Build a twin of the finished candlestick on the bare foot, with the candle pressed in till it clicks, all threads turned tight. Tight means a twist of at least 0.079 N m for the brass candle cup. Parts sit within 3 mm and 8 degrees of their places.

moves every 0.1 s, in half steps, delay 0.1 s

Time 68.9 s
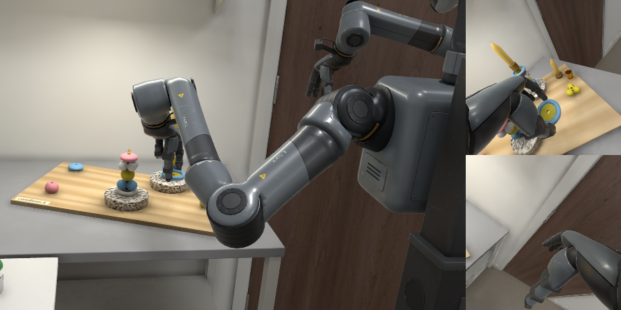C518 R569577619501600500478500598096t517487622i529606623m506607625r482607621e663536607 L472614562511599498491499400033t517488623i526422625m506456565r487458557e507600473

L419454529500496500500
L422470526500496500500
L432482524
L447492517501498502500
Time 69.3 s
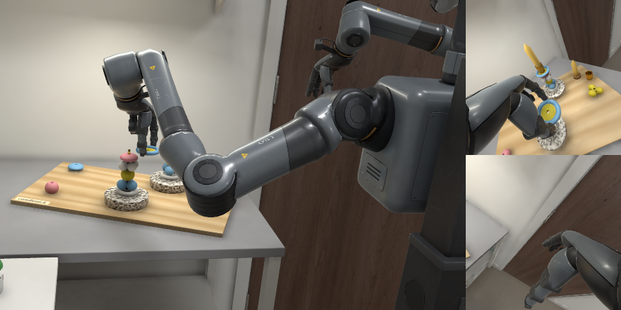C518 R569577619501600500478500598096t517487622i529606623m506607625r482607621e663536607 L455605568512599498493499400033t517488623i526422625m506455563r486457557e497591484

L460500513501496502500
L476506509
L487508504
L494506502
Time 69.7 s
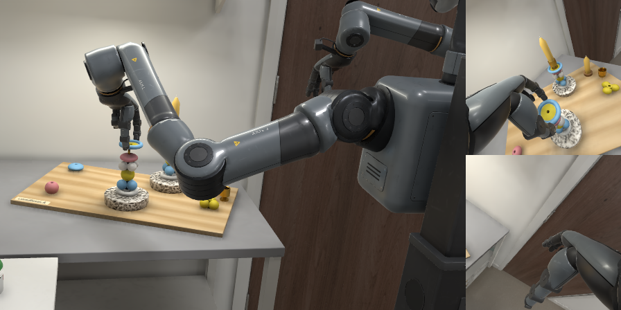C518 R569577619501600500478500598096t517487622i529606623m506607625r482607621e663536607 L447605570512599498495499400033t517488623i526422625m506455563r486457557e494589487

hold
hold
hold
L502502499
L502504499
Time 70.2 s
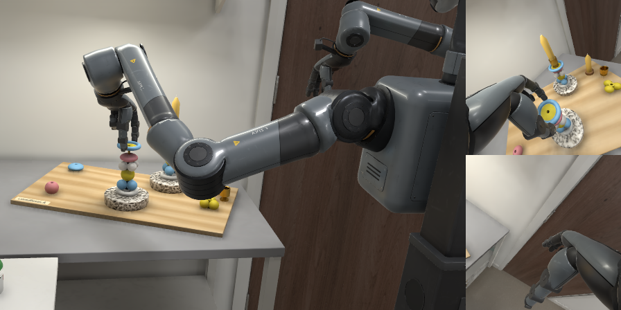C518 R569577619501600500478500598096t517487622i529606623m506607625r482607621e663536607 L446605570512599498495499400033t517488623i526422625m506455563r486457557e494589487

L502506499
L500510500
L500510500
L500510500
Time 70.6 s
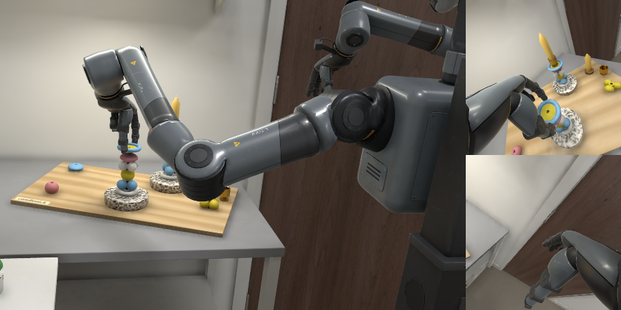C518 R569577619501600500478500598096t517487622i529606623m506607625r482607621e663536607 L446607570512599498495499400033t517488623i526422625m506455563r486457557e495590487

L502512499
L502512499
L500506500
hold
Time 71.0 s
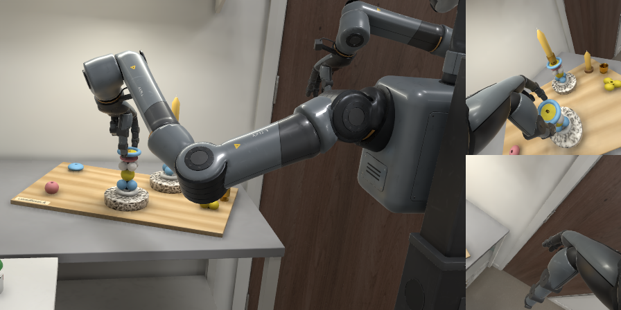C518 R569577619501600500478500598096t517487622i529606623m506607625r482607621e663536607 L447609570512599498495499400033t516488623i526422625m506455563r486457557e495591487

L500500500
Lt502492500
hold
hold
hold
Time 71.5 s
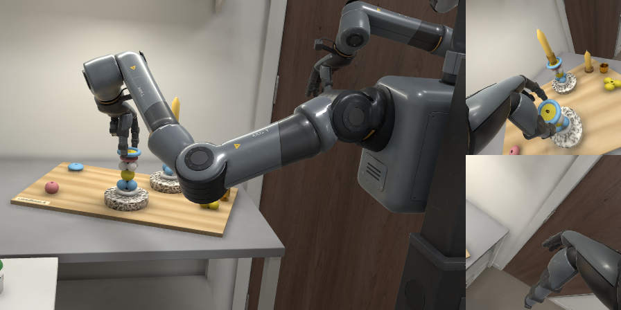C518 R569577619501600500478500598096t517487622i529606623m506607625r482607621e663536607 L447609570512599498495499400034t517489624i526422625m506455563r486457557e495591487

hold
Lt501495500i499505500
Lt500499500i500501500
Lt500501500i500499500
L500498500500502500500t500502500i500499500
Lt500502500i500498500
L502498499t500503500i500497500
L506488500t500505500i501493500m500501503r500501503
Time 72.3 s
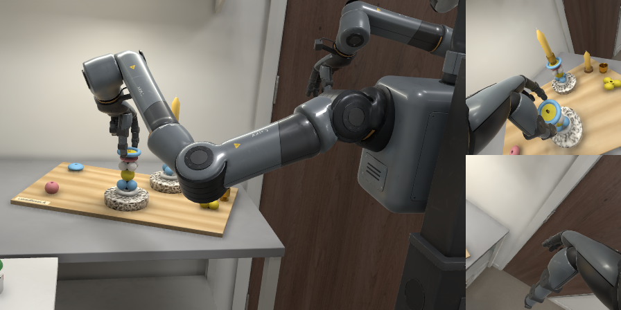C518 R569577619501600500478500598096t517487622i529606623m506607625r482607621e663536607 L446609570512599498494499400037t517491624i527420625m506455563r486457557e495591487

L511476503500498500500t500503500m500500506r500502506
L521470507t500502500m500500506r500502507
L529474508m500500506r500501506
L521484507m500500506r500500504
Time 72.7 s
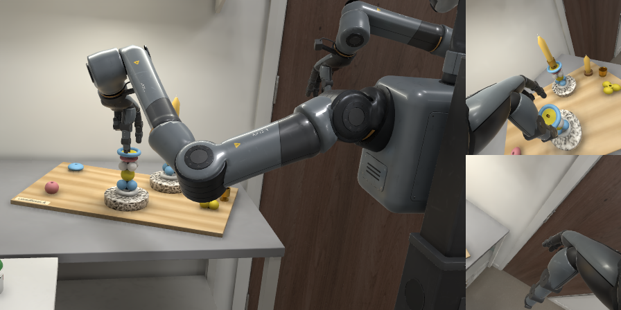C518 R569577619501600500478500598096t517487622i529606623m506607625r482607621e663536607 L450604571511599498495499400044t517495624i527414625m506456569r487460563e495590486

Lr500500503
Lm500500503
L500500500
hold
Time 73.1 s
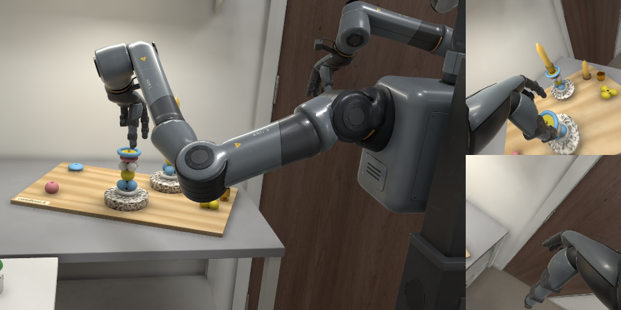C518 R569577619501600500478500598096t517487622i529606623m506607625r482607621e663536607 L452603572512599498495499400044t517495624i527413625m506456574r487460566e495590486

Lt500502500i500497500m500500504
Lt500507500i501490500m500495522
Lt500513499i501487500m500471543
Lt500515498i502484498m500448543
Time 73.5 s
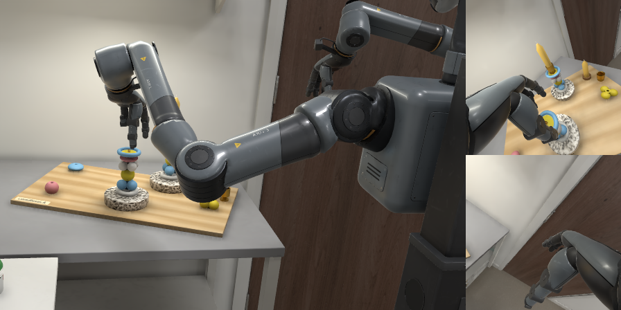C518 R569577619501600500478500598096t517487622i529606623m506607625r482607621e663536607 L452603572512599498495499400058t517501624i528404625m506451599r487460567e495590486

Lt500512498i501490498m500448526
Lm500463507
Lm500482500
hold
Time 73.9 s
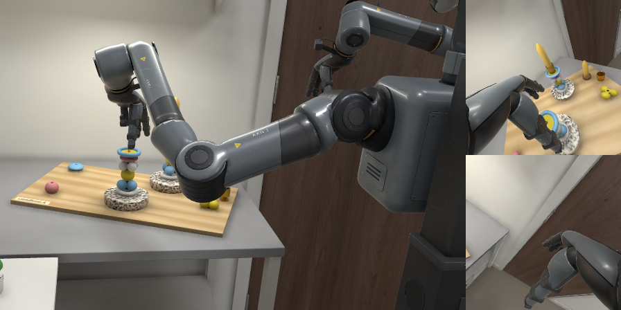C518 R569577619501600500478500598096t517487622i529606623m506607625r482607621e663536607 L452603572512599498495499400096t516513622i529394623m506396625r487460567e495590486

hold
L502496499t500499500i500502500m500501500
L506472500500498500500t500494502i499510501m500507500
L511446503500494500500t500489502i499515501m500512500
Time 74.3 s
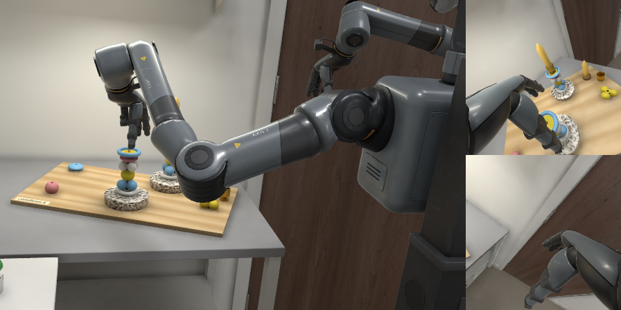C518 R569577619501600500478500598096t517487622i529606623m506607625r482607621e663536607 L452600572512599498495499400096t517512622i529398624m506396624r487460567e495590486

L527442509499476502500t500484502i499515501m500512500
L545456512499458502500t500486500i499513500m500512500
L554480514499450504500t500490499i499512500m500512500
L557502517499448504500t500491499i499512500m500512500
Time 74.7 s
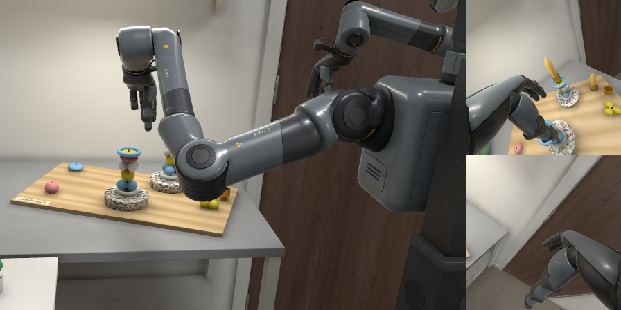C518 R569577619501600500478500598096t517487622i529606623m506607625r482607621e663536607 L459591574510599500517499402067t517496624i527415625m506409624r487460567e495589484

L557518519499446502500t500488500i500505500m500512500
L557526519499446502500t500489500i500505500m500510500
L559532519499448502500t500496500m500505500
L560536520499448502500t500497500i500503500m500503500
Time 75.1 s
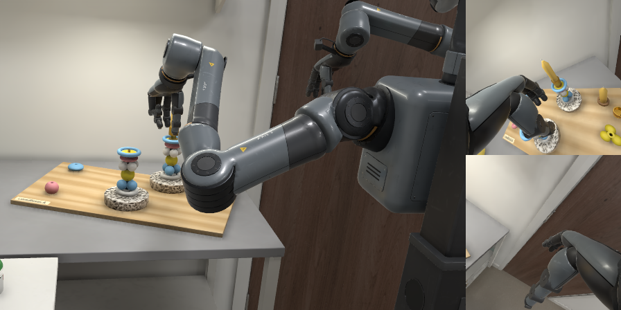C518 R569577619501600500478500598096t517487622i529606623m506607625r482607621e663536607 L472596578507600503555499417044t517484623i526423625m506424625r487460567e499591478

L562540520497446503500t500501500i500501500m500501500
L562544520497446503500t500496500i500502500m500503500r500500499
L558546521498448501500t500501500i500501500m500501500r500500501
L560550520498448501500t500496500i500502500m500502500r500500499e471472550
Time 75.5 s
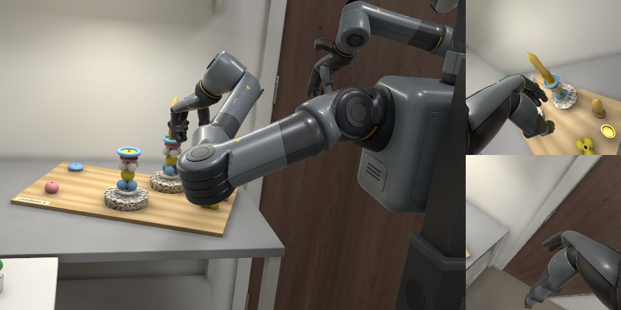C518 R569577619501600500478500598096t517487622i529606623m506607625r482607621e663536607 L487606583503600503586499450039t517482623i526426625m506426624r487460566e496588482

L560554520496448501500t500499500i500499500m500499500r500500501e467470568
L560556520496448501500i500499500e472482583
L558556521496446501500e477490594
L557556519496448499500e484488598
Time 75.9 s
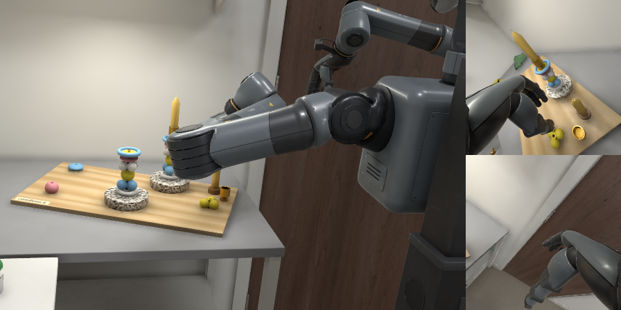C518 R569577619501600500478500598096t517487622i529606623m506607625r482607621e663536607 L499617587500600502599500483039t517481623i526426625m506426625r487460567e491584494

L551552517496456499500e486470589
L541546513498464499500e486450575
L527534507498476499500e494468552
L516524504499488498500e499490525
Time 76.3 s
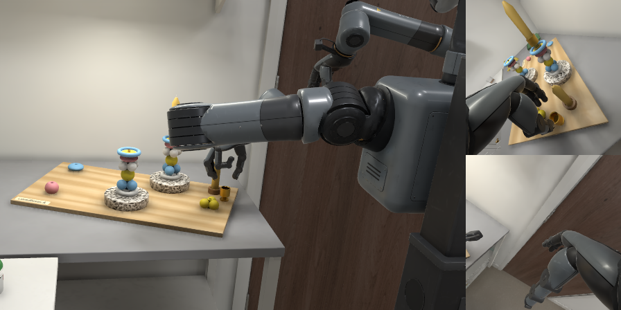C518 R569577620501600500478500598096t517487622i529606623m506607625r482607621e663536607 L508629590499600500599501517039t517481623i526425625m506425625r487460567e487576517

L509514502e501498510
hold
L502500499
L502500499500500500500
hold
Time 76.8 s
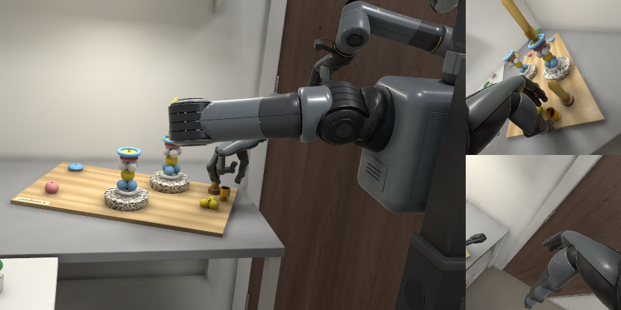C518 R569577619501600500478500598096t517487622i529606623m506607625r482607621e663536607 L509630590500600500598500518039t517481623i526425625m506425625r487460567e487576518

hold
L499514502
L499526502
L498528501
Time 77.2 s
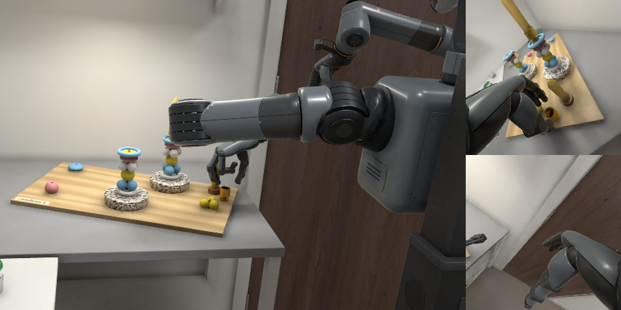C518 R569577619501600500478500598096t517487622i529606623m506607625r482607621e663536607 L509633590500600500598500518039t517481623i526425625m506425625r487460567e488578518

L499526498
L502520499
L502514499
hold
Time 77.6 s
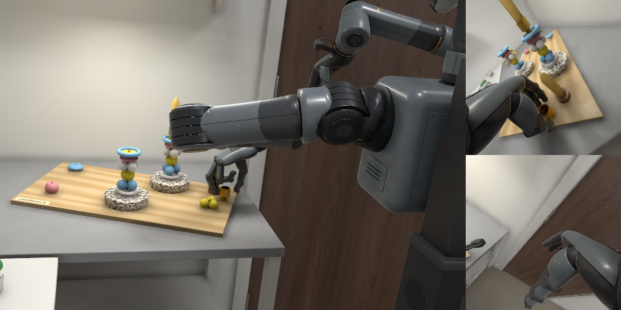C518 R569577619501600500478500598096t517487622i529606623m506607625r482607621e663536607 L509637590500600500598500518039t517481623i526425625m506425625r487460567e488580518

hold
hold
Lt500495500i499506500m500505500
Lt500489500i499511500m500511500
Lt500497500i500501500m500501500r500500499
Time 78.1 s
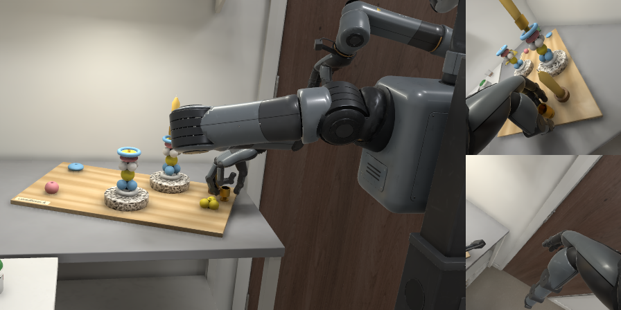C518 R569577619501600500478500598096t517487622i529606623m506607625r482607621e663536607 L509638590500600500598500518034t517479623i526428625m506428625r487460567e488580518

Lt501493499i500503499m500503499r500500497
L500500500t501489497i500505498m500505498
Lt501488497r500500497
Lt500504501i500498501m500499501r500500502
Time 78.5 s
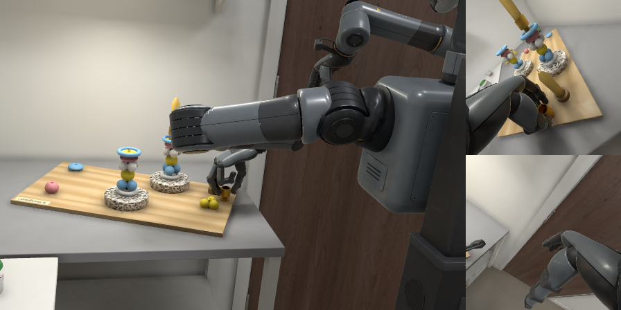C518 R569577619501600500478500598096t517487622i529606623m506607625r482607621e663536607 L509638590500600500598500518021t517470623i525433624m506433624r487460564e488580518

Lt500500501i500500501m500500501r500500502
Lt500495499i500502500m500502499r500500499
Lt501489497i500506498m500506498
L496490499r500500497
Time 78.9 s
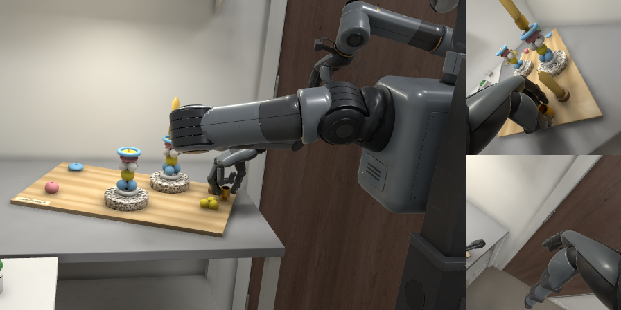C518 R569577619501600500478500598096t517487622i529606623m506607625r482607621e663536607 L509638590500600500598500518022t517472623i525433625m506433625r487460565e488580518

L491472496500502500500t501490498i500506499m500506499r500500497
L479448493500514500500r500500497
L465420487500530500500r500500497
L458414483500536500500m500505498r500500497e490370434
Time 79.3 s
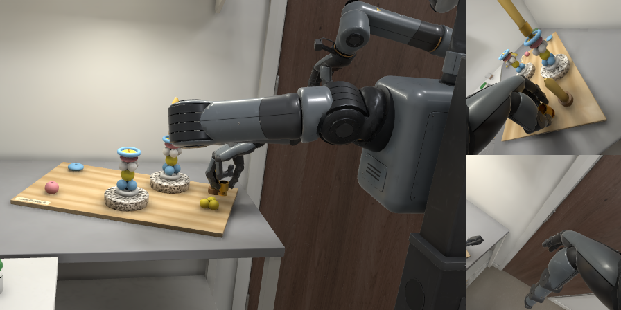C518 R569577620501600500478500598096t517487622i529606623m506607625r482607621e663536607 L506630590500600500599500511020t517470623i525434625m506434625r487460561e486568512

L462430484500532500500e506370442
L467442486500528500500e523368448
L470448490499526498500r500499498e544348458
L475458493499522498500e560352477
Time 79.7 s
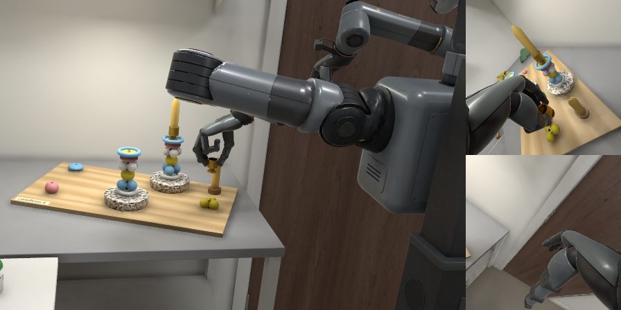C518 R569577619501600500478500597096t517487622i529606623m506607625r482607621e663536607 L498616586500600500599500489020t517470623i525434625m506434625r487460558e488546502

L481470493500516500500e569370493
L481474493500512500500r500498499e595364513
L482476495500512500500e616366529
L485476498500514500500e590414518
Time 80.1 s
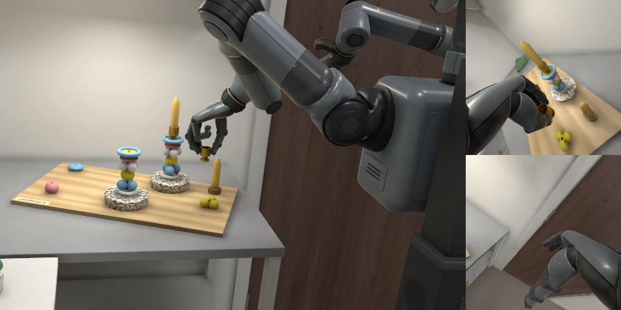C518 R569577619501600500478500598096t517487622i529606623m506607625r482607621e663536607 L493608585500600499597500475020t517470623i525434625m506434624r487458557e504515500

L485474498502514499500e545464491
L482474495502512499500e518490474
L474466491500518500500e508502456
L460446484500534500500e507516421
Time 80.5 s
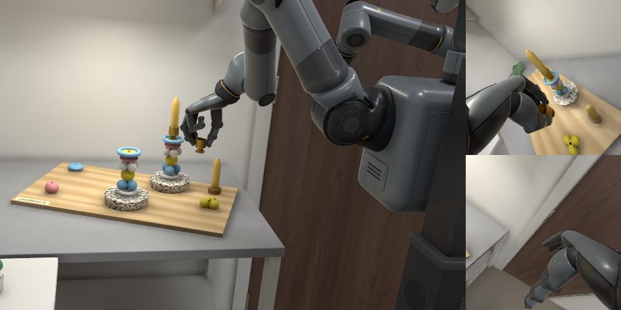C518 R569577619501600500478500598096t517487622i529606623m506607625r482607621e663536607 L489602584500600500593500463020t517470623i525434625m506434624r486457556e517504497

L446428480500546500500e503530401
L442426479500552500500e500540411
L438430478500554500500e494544427
L434436479500554500500e481556441
